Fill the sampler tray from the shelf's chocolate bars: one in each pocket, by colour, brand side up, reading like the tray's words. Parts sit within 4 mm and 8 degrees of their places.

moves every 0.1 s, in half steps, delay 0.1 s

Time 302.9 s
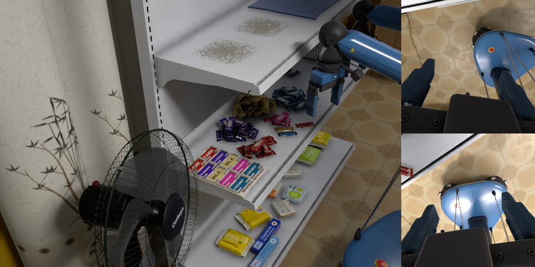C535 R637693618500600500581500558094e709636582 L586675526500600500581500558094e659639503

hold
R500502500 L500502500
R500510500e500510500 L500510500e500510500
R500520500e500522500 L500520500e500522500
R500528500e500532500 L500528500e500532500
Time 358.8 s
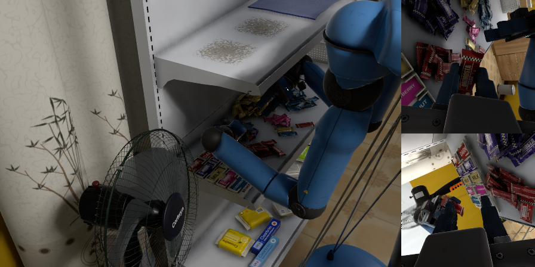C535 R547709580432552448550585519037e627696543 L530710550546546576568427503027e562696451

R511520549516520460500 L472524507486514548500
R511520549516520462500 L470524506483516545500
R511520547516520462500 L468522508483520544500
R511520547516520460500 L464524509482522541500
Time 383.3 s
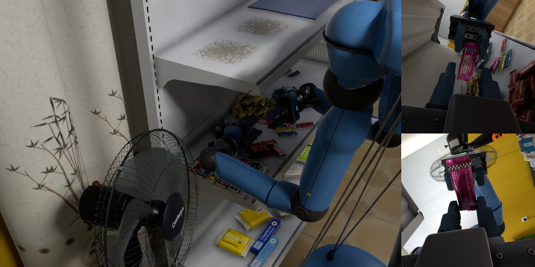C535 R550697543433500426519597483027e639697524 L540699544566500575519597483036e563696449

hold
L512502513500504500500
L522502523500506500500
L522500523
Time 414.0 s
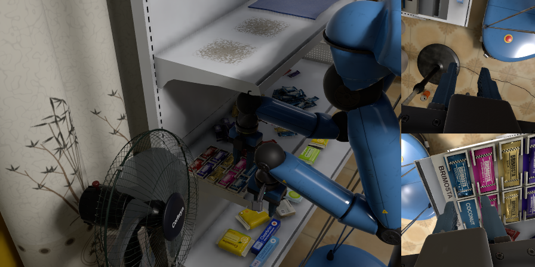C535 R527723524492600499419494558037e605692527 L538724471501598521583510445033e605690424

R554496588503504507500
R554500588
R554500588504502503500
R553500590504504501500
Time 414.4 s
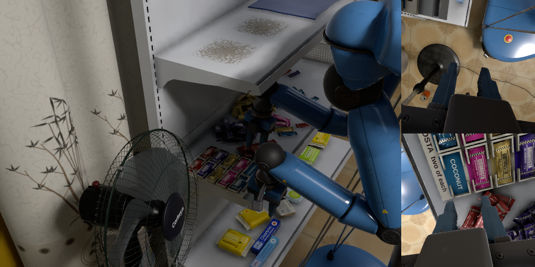C535 R539721543488599500421490560037e617696531 L538724471501598521583510445033e605690424

R553502590504504501500
R553502590506504501500
R554500588506504499500
R556500589504504499500
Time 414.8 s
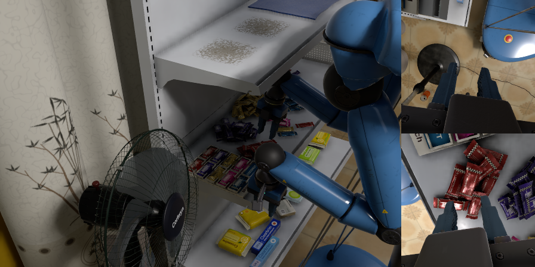C535 R551721562486599503423487562037e625697533 L538724471501598521583510445033e605690424

R555500591504504499500
R553502590505504497500
R553500590505504497500
R556500589
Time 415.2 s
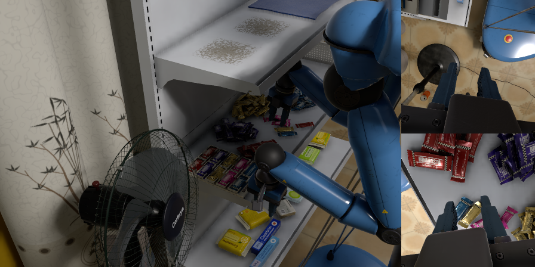C535 R563721582488599506424487564037e628697534 L538724471501598521583510445033e605690424

R556500589503504496500
R555500591503504496500
R555500591503504496500
R555500591503504496500
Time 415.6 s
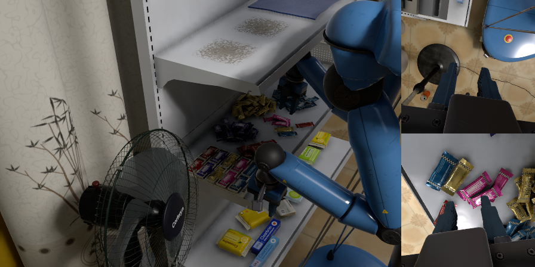C535 R575721601489599507426487566037e627697539 L538724471501598521583510445033e605690424

R555500591501504496500
R554500588499504496500
R554504586497502495500
R549520579495502495500
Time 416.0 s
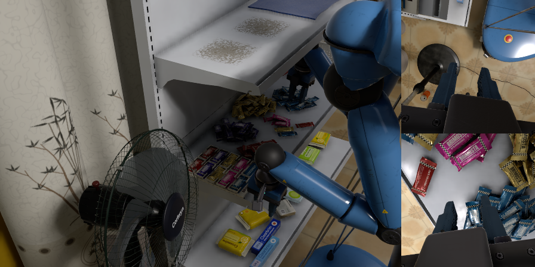C535 R587722620491599507427489568037e625695549 L538724471501598521583510445033e605690424

R542534566493504495500
R525532538491502494500
R508520510489500494500
R500508498
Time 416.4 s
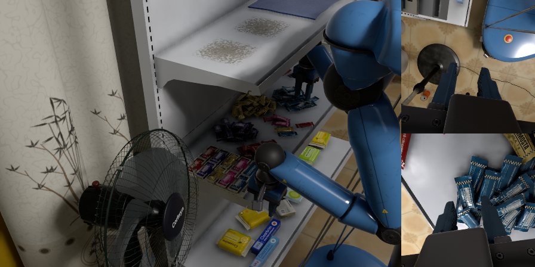C535 R595728631495600500428497569037e624692559 L538724471501598520583510445033e605690424

R500500500498500498500
R500500500
hold
R500502500
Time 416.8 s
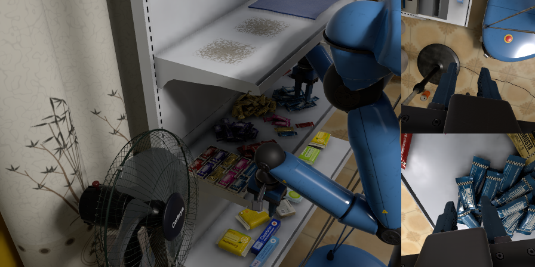C535 R594728631497600498428499569037e623691561 L538724471501598520583510445033e605690424

R500510498502500500500
R500518498506498501500
R500524500508498500500
R500528500506498499500
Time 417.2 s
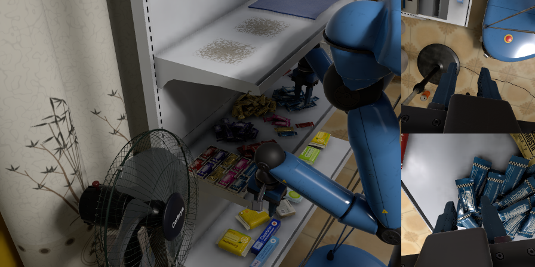C535 R595731631497600500427497568037e624692559 L538724471501598520583510445033e605690424

R500524500
R500516500502500500500
R500510500
R500508500
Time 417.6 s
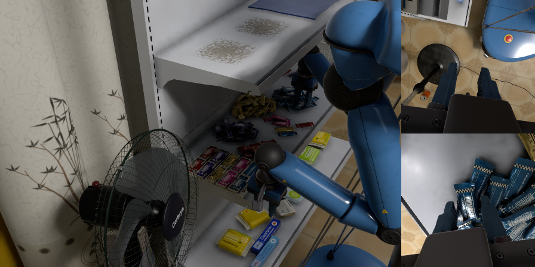C535 R595736631497600503427496568037e625693556 L538724471501598520583510445033e605690424

hold
hold
R500502500500500500484
hold
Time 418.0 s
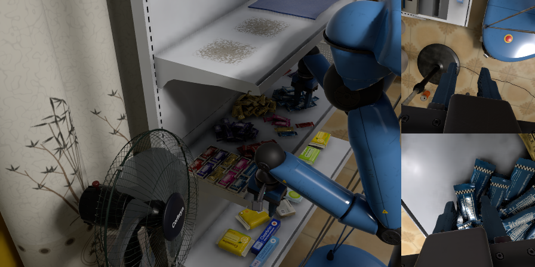C535 R595736631497600503427496568037e625693556 L538724471501598520583510445033e605690424

hold
hold
hold
hold
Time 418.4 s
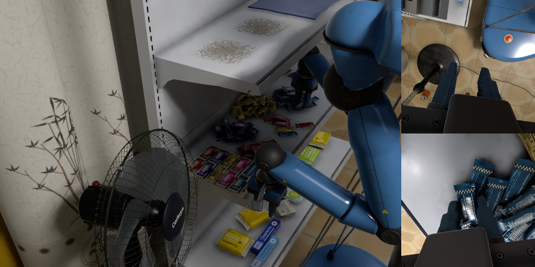C535 R594736631497600503427495568027e625693556 L538724471501598520583510445033e605690424

hold
R502502500500500500490
hold
hold
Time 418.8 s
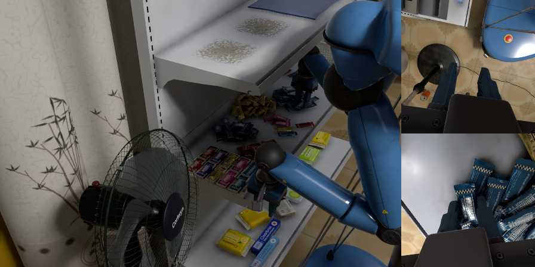C535 R595736631496600503427495568027e625693556 L538724471501598520583510445033e605690424

hold
R492500490
R484494480
R479468473502500500500
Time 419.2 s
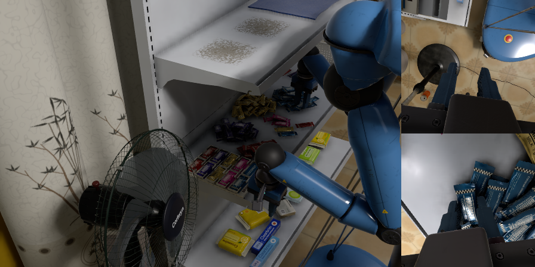C535 R593736630497600503427495568027e625693555 L538724471501598520583510445033e605690424

R474440466505498503500
R467432453507496504500
R460442437507496504500
R452466423505496505500
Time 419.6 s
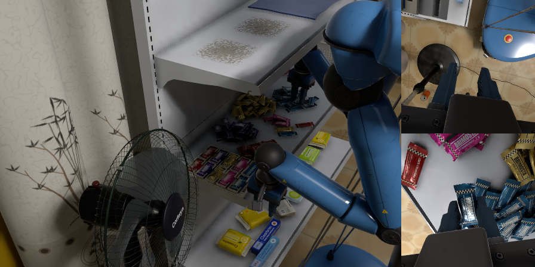C535 R587724621495600508426491566027e624694551 L538724471501598520583510445033e605690424

R448488414501496504500
R445498409499496504500
R445500409499496504500
R445500409499496504500
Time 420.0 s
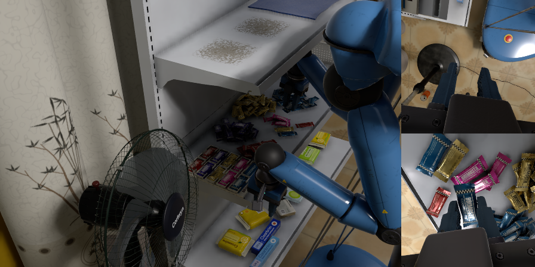C535 R575721602492599510424487564027e626696541 L538724471501598520583510445033e605690424

R443500407497496504500
R443502407495496503500
R443500409495496503500
R445500409495496503500
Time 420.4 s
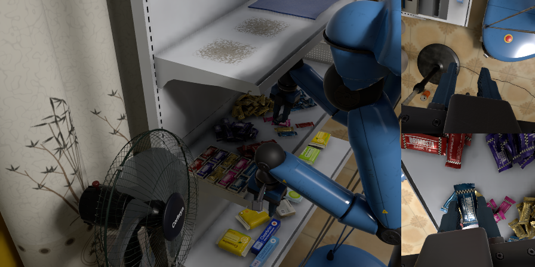C535 R563721582490599509423486562027e628697535 L538724471501598520583510445033e605690424

R445500407495496503500
R445500407495496503500
R443500407495496503500
R443502407494496501500
